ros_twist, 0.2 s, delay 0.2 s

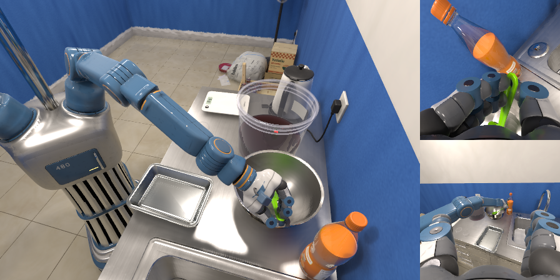R 386 -55 477, 39 92 -7, 91 -40 -12, 115, tips 0 -72 116, 15 70 117, -15 70 117. L 786 476 192, 75 49 -44, 17 -79 -60, 0, tips 0 28 117, 15 15 99, -15 14 100. Camera 926 195 701, -62 33 -72, 49 87 -2

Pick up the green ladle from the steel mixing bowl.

right_twist: {linear: {x: 0.000, y: 0.000, z: 0.000}, angular: {x: 0.00, y: 0.00, z: 0.00}}
right_gripper: {position: 0.115}
right_thumb: {thumb_x: 0.000, thumb_y: 0.000, thumb_z: 0.000}
right_index: {index_x: 0.000, index_y: 0.000, index_z: 0.000}
right_middle: {middle_x: 0.000, middle_y: 0.000, middle_z: 0.000}
left_twist: {linear: {x: -0.024, y: 0.029, z: 0.230}, angular: {x: 0.00, y: 0.03, z: 0.03}}
left_gripper: {position: 0.000}
left_thumb: {thumb_x: 0.000, thumb_y: 0.000, thumb_z: 0.000}
left_index: {index_x: 0.001, index_y: 0.012, index_z: -0.004}
left_middle: {middle_x: 0.001, middle_y: 0.021, middle_z: -0.017}
